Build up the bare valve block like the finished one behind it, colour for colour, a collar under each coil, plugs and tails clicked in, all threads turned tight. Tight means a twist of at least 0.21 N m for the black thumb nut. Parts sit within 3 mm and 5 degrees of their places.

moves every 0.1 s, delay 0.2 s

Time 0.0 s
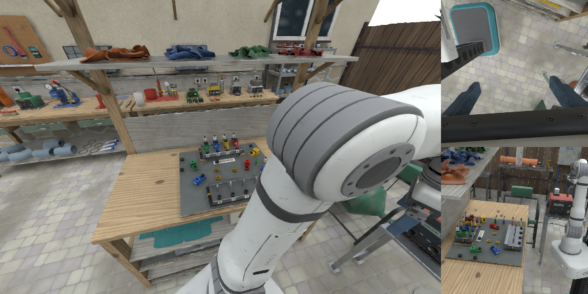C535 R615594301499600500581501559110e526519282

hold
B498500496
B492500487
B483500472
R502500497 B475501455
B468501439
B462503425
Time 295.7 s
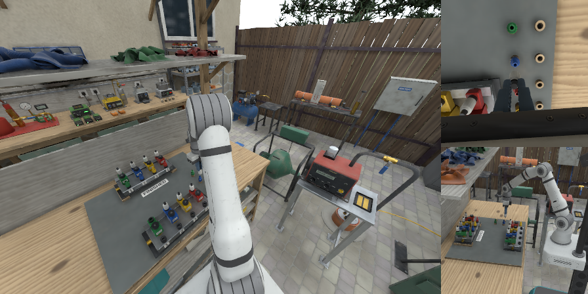C535 R469646401500600500570500572010e492534331

R470483455
R470484455
R470486455
R469488455
R469490455
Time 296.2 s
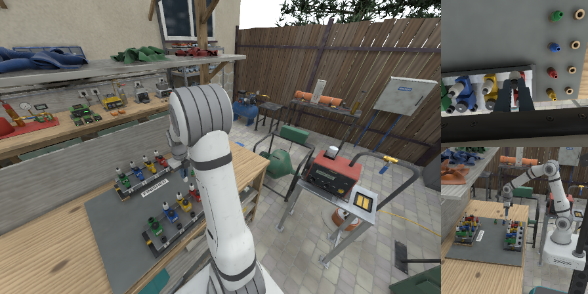C535 R451636375501600500570499572010e490524309

R468492454
R468495454
R468499454
R469505455
R471510457
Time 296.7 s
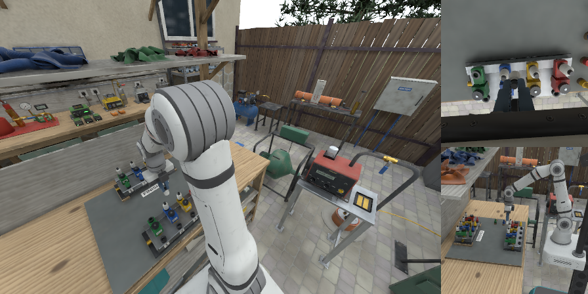C535 R435633352501600500570499572010e489521297

R475517465
R482523475
R489523486
R495519494
R499510498
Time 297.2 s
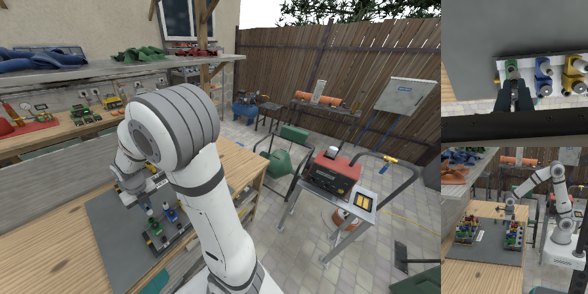C535 R424642336501600500570499572010e482523296

hold
hold
R500504501499500501500
R500509501499500502500
R500512501
R501512500
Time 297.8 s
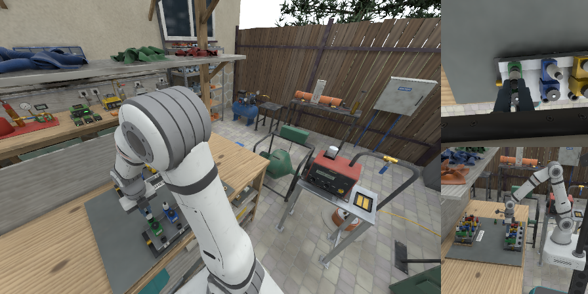C535 R424645335500600499570500572010e480524297

R501512500
R500513500
R500511500
hold
hold
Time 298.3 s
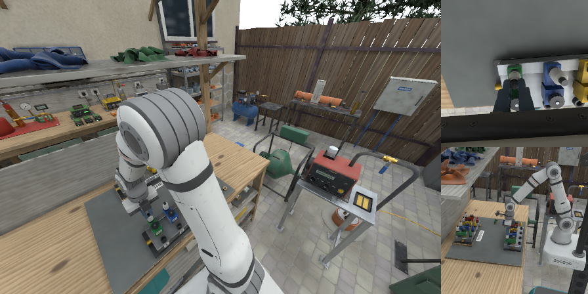C535 R423649336498600499570502572010e478525299

R500505500
R500502500
R500500500
R500498500
hold
hold
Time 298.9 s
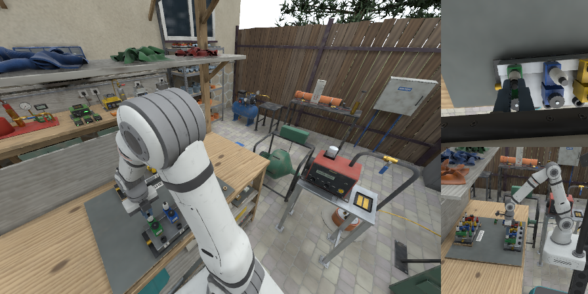C535 R424649335499600499570502572010e479524298

R500500500
hold
hold
hold
R500500500500500500510
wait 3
R501499500
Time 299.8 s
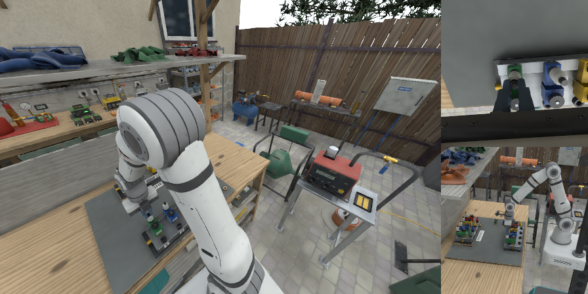C535 R424649335499600499570501572014e478525299

R500492499
R500484500500500500508
R503482505
R508486512
R516491525
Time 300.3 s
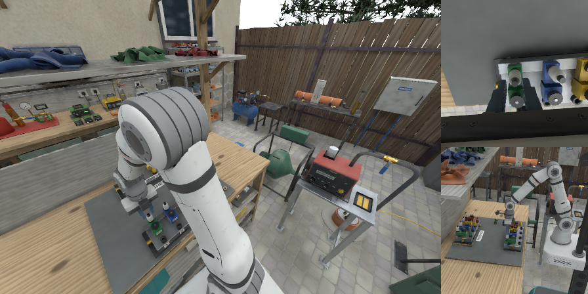C535 R424645336499600499570501572028e481523297

R523496536
R528500543
R530504547
R530507548501500499500
R530508548
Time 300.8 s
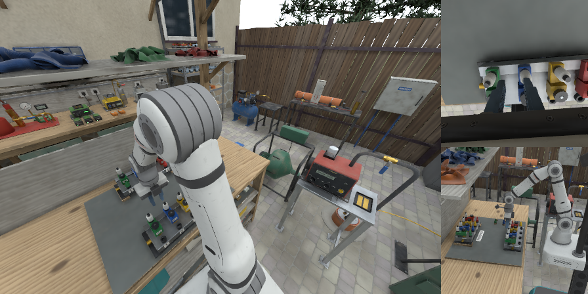C535 R434642352499600498570502572028e485524303

R530510548
R531511548
R530512548
R530513547501500499500
R530516546
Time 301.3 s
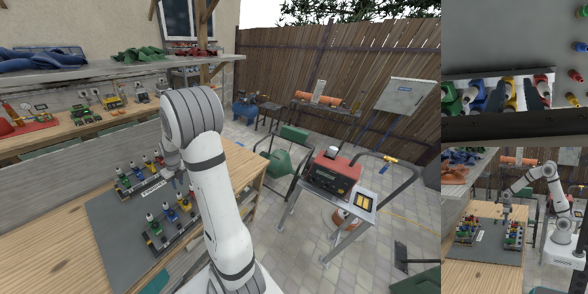C535 R450647376499600499570502572028e487528317

R529517546
R527519543
R524520538
R517519527
R510516516
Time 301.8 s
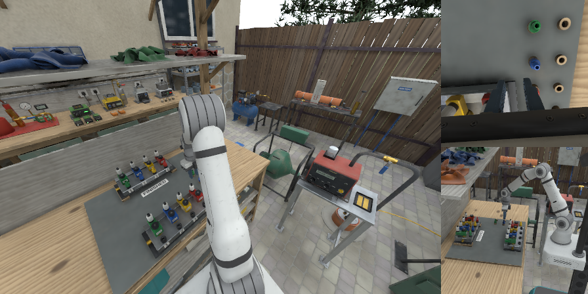C535 R464654398499600499570501572028e489536331

R504509507
hold
R500500500501500500500
hold
hold
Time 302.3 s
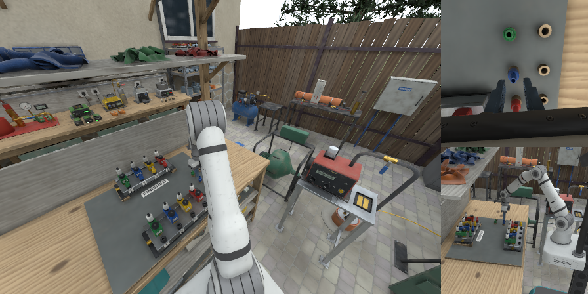C535 R469661406500600499570501572028e490541339

R499508499
R499515498
R499518499
R500516499
R500509500
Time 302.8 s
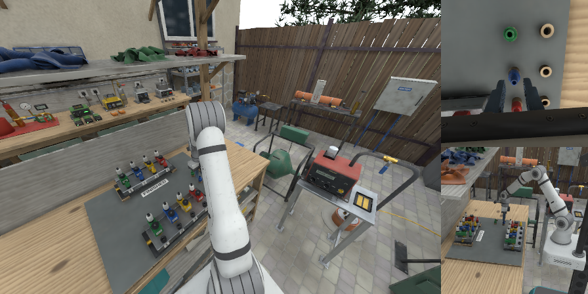C535 R469665405500600500570500572028e489543341

R500503500
hold
hold
R500500500500500500472
hold
hold
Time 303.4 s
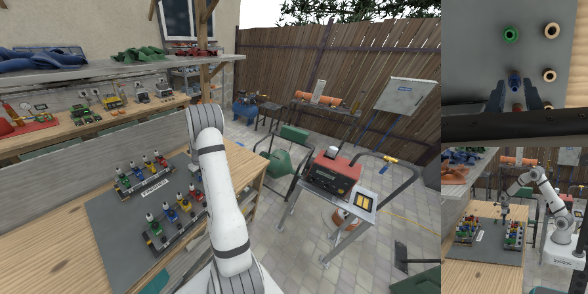C535 R469669405500600500570500572028e488544342

hold
hold
hold
R500494500
R500484499
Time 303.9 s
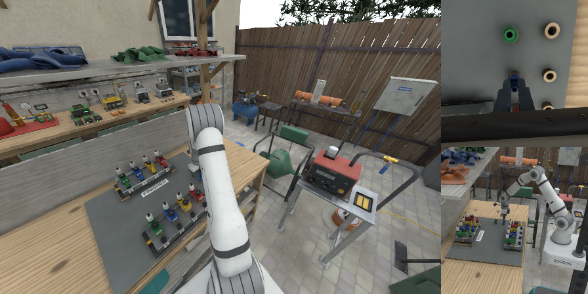C535 R469669405500600500570500572010e488544342

R500471497
R499458494
R497451486
R495450476
R493456464
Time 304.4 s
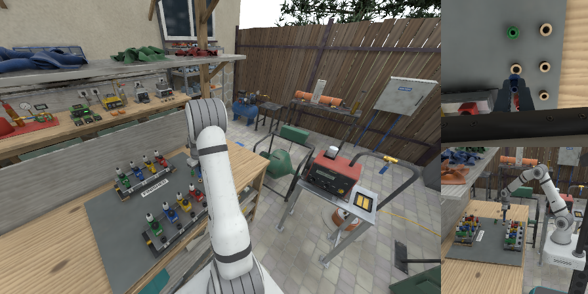C535 R468652403500600500570500572010e491536333

R492465455
R491474449
R489482446
R488490444
R488497443
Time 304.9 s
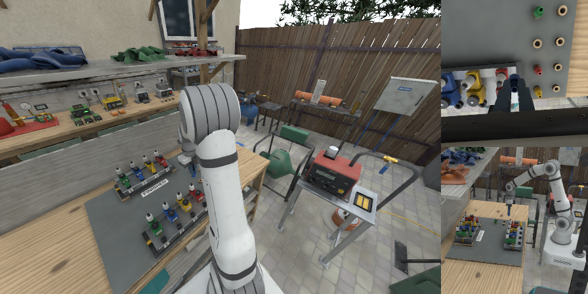C535 R464636383500600501570500572010e494526314

R489503442
R489508443499500500500
R489514444
R489521446
R490527452499500500500
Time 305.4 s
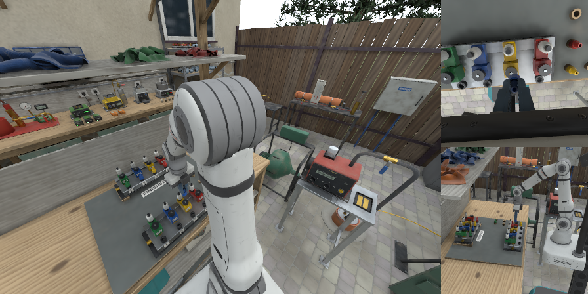C535 R458636353500600501570499572010e498519294

R491532460
R494532472
R497526485
R499516495
R500507499
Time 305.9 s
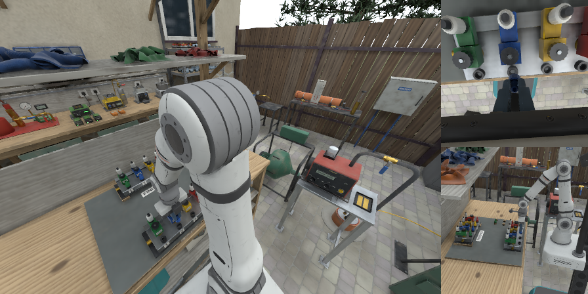C535 R454652332501600500570500572010e494520292

hold
R500500500
hold
R500502500
R500506500
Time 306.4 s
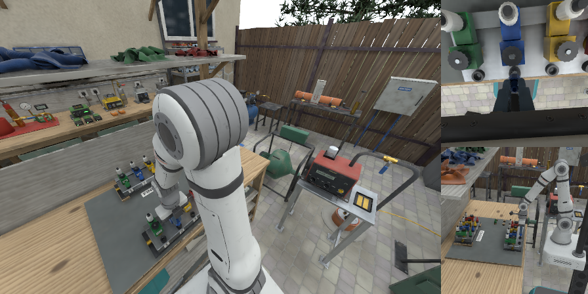C535 R454654332500600500570500572010e493520293

R500509500500500501500
R500510501
R500510500
R500511500
R500510500
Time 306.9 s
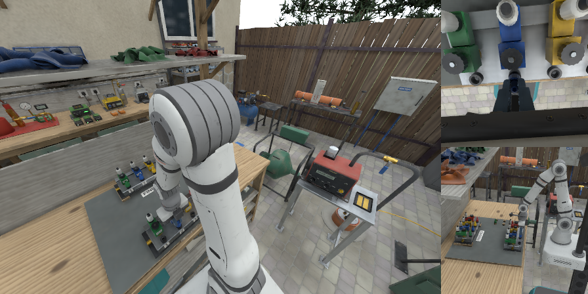C535 R454658332499600500570501572010e490521297

R500511500
R500513500
hold
hold
R500507500
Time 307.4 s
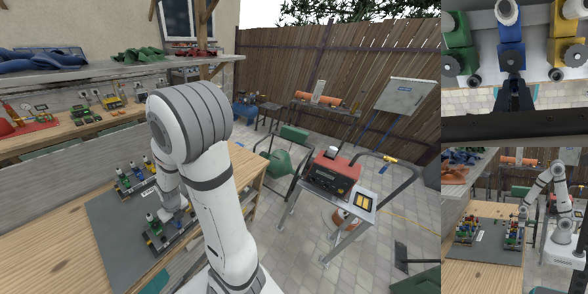C535 R453660333499600500570500572010e488522298

R500503500
R500501500
R500499500
hold
hold
R500498500
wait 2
R500500500500500500500
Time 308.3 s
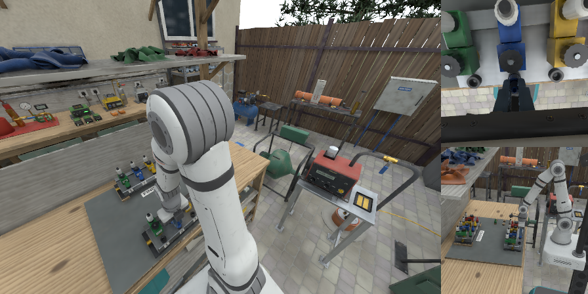C535 R454659332499600500570500572010e489522297

hold
hold
hold
R500500500500500500510
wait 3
R500496500
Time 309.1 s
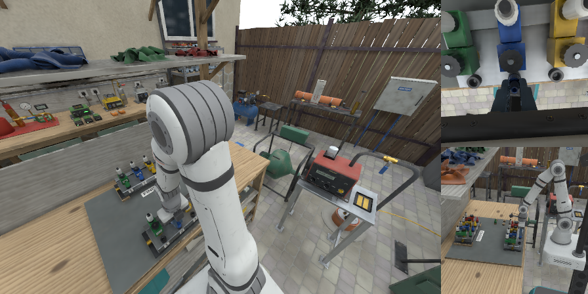C535 R454659332499600500570500572020e489522297

R500486500
R501478501
R503477504
R507480513500500499508
R512483527
